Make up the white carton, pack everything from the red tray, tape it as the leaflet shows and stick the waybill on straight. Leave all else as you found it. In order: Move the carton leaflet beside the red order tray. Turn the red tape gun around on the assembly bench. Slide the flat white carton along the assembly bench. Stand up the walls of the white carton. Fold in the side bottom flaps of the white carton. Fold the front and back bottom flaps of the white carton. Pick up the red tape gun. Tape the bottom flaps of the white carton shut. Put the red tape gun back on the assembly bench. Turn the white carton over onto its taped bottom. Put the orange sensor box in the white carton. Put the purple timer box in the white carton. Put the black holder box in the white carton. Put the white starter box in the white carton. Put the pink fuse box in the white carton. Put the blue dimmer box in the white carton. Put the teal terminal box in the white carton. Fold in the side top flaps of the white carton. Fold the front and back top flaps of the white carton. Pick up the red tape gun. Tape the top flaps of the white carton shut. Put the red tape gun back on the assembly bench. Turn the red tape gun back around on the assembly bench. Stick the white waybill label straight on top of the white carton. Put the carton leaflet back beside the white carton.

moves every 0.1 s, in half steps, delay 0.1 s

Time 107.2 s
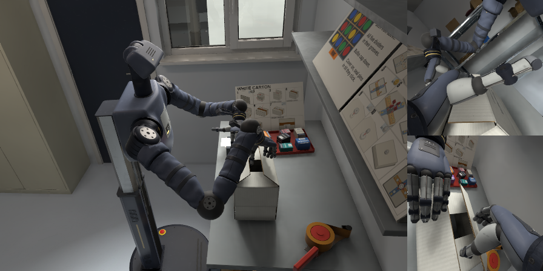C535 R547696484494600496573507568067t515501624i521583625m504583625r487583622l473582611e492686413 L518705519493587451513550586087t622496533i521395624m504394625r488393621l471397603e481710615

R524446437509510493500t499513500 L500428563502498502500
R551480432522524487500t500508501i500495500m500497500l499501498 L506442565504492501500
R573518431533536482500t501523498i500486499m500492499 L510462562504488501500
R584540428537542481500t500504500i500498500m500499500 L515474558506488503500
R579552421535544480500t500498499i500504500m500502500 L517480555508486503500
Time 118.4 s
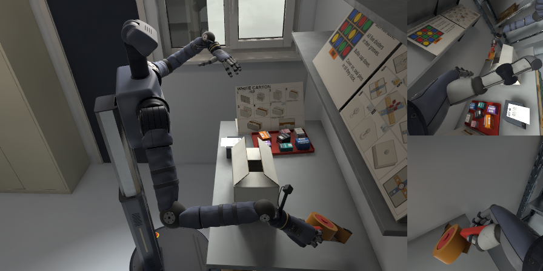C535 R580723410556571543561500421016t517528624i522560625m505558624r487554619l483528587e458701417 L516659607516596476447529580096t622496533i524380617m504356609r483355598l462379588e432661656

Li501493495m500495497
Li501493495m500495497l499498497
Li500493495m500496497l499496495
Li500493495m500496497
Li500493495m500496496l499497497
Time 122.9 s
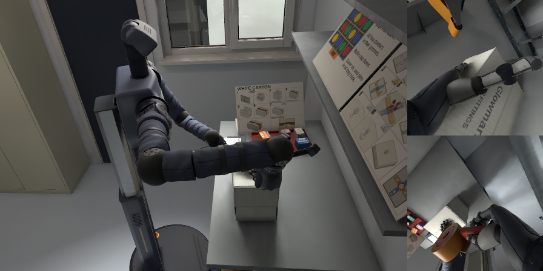C535 R536659422488543589506590457015t519530624i523561626m505559624r487553619l484527586e460621388 L524733494530591472433541562096t622496533i527356596m505346601r482354596l462376584e455711591

Li500508509m501516515r501504505
Li500509510m500515515r500505507
R502498502 Li500508508r500506507
Li500505505m499515514r500506507
Re504522497 Li501501500m498513512r499503503
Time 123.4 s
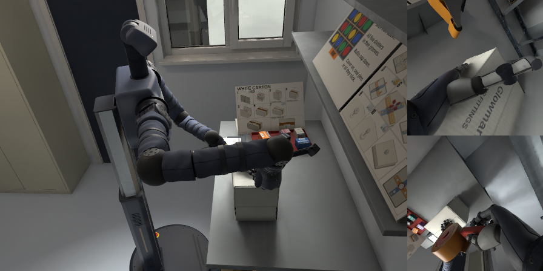C535 R536659422488543589506590457015t519530624i523561626m505559624r487553619l484527586e460621388 L524733494531591472433542561096t622496533i527357597m505347602r483355598l462376584e454711591

Re507540495 Lm498511511r499498497
Re509540495 Li500502501m498511511r498495493
Re506530497 Li500503503r499496494
Li500506507m499512513r500499497l499501502
Re506524497 Li500507509m499513513r501504504l497503503
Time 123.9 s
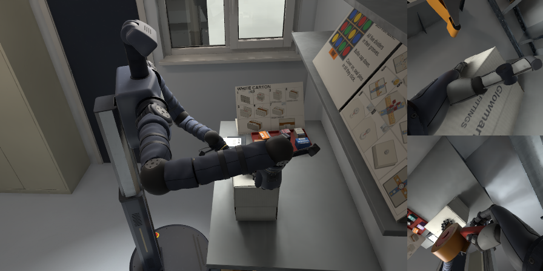C535 R536659422488543590506590457015t519530624i523561626m505559624r487553619l484527586e461629387 L524734494531591472433541561096t622496533i526354594m504344599r481351591l461376584e454711592

Li501505507r501504506l496504504
R504498501504500501500 Li502506508m500513514r501503505l495502501
Re504512499 Li502508509m501515514r501503504l496502501
Li503510511m501515515r501505505l498501500
Re506514501 Li503507507m502514514r501506507l501501501e508496497
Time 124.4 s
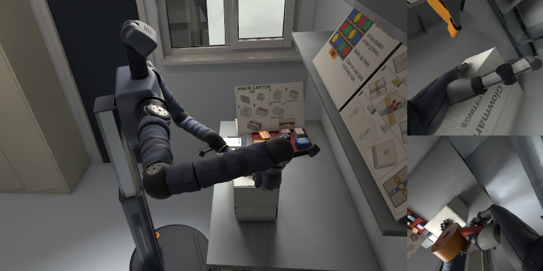C535 R536659422488542590506591458015t519530624i523561626m505559624r487553619l484527586e462633387 L524733494531591472433542561096t622496533i527356596m504346601r482354596l457378585e454712592

Li503504504m501515514r501507507l505500500
Li502501500r500507508l505499500
Re504510501 Lm500514513e508496497
R502498500502500500500 Li499502501m499514513r499507507
Li498504504m498515514r498507508
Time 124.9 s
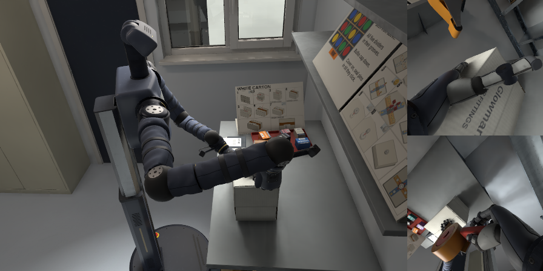C535 R537659422488543590506590458015t519530624i523561626m505559624r487553619l484527586e463635387 L524733494531591472433542561096t622496533i528355594m505346601r483355597l462377585e454711592

Re504508501 Li497506506m497515514r497507507e508496497
Li497506508r498508507
Li498505507r498504504
Re502508500 Li500505507m500515514r500505504e508496501
Li502506507m502515514r502504505
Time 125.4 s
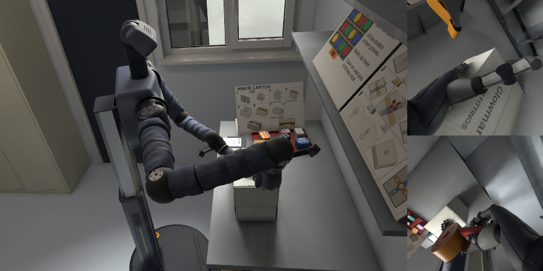C535 R536659422488543590506590458015t519530624i523561626m505559624r487553619l484527586e463637387 L524733493531591472433542562096t622496533i525356596m503346602r481355597l462377585e454711592

Li504506507m503515514r504505505
Re502508500 Li505506506m504515514r504504505e510496499
Li505502502m504515514r504505505
Li504496494m502515514r502505505
Re502510500 Li501495493m500514513r500504505e508496499
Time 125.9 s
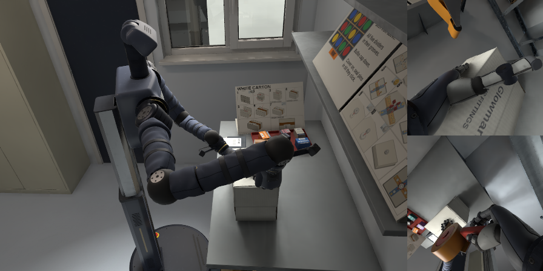C535 R537659422488543590506590458015t519530624i523561626m505559624r487553619l484527586e464638387 L524733494531591472433542561096t622496533i530355595m507346602r485355597l462377585e454711592

Li498495493m498515514r497504505
Li495495492m496515514r495505506
Re504512501 Li494495492m495516514r494506507e511496495
Li494495492m495516514r495507507
Li498498496m497515514r497506506
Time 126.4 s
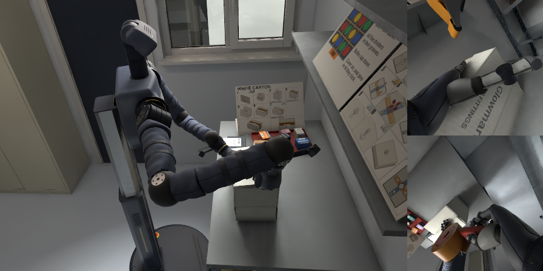C535 R536659422488543590506590458015t519530624i523561626m505559624r487553619l484527586e464641387 L524733493531591472433542562096t622496533i524348585m502346601r480354597l462377585e455711592

Li502505507m500513513r500501501
Li504508512m503512512r503501500
Li503507510m506512512r506501500l499500500
Li503510512m507512512r507502501l497500500
Li503512514m507512513r507504505l495501501
